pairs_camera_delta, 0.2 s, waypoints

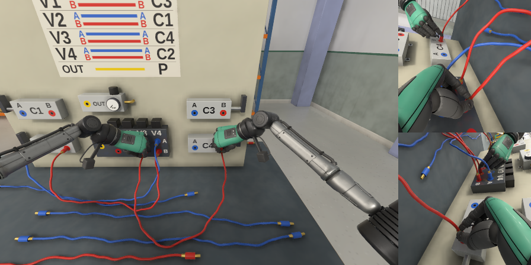R 87 70 644, 0 47 89, -100 1 -1, 0, tips 15 38 125, 17 54 126, 6 44 71, -10 41 62, -21 40 56. L -217 88 647, 0 47 88, -100 0 0, 0, tips 16 -36 125, 16 -53 126, 6 -44 70, -10 -41 63, -21 -40 57. Base. Head 0 22. Camera 501, 0 -89 -46

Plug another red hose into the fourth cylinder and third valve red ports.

R: position x=+0 y=+1 z=+0 rotation rx=-0.1 ry=+0.0 rz=+0.0 thumb thumb_x=+0 thumb_y=+0 thumb_z=-1 index index_x=+0 index_y=+0 index_z=-1 middle middle_x=+0 middle_y=+0 middle_z=+2 ring ring_x=+0 ring_y=+0 ring_z=+2 little little_x=+0 little_y=+0 little_z=+2 | L: position x=+0 y=+4 z=+0 grip=+1 thumb thumb_x=-1 thumb_y=-1 thumb_z=-1 index index_x=+0 index_y=-1 index_z=-1 middle middle_x=+0 middle_y=+0 middle_z=+2 ring ring_x=+0 ring_y=+0 ring_z=+2 little little_x=+0 little_y=+0 little_z=+2 | base forward=+0 left=+0 turn_left=+0.0
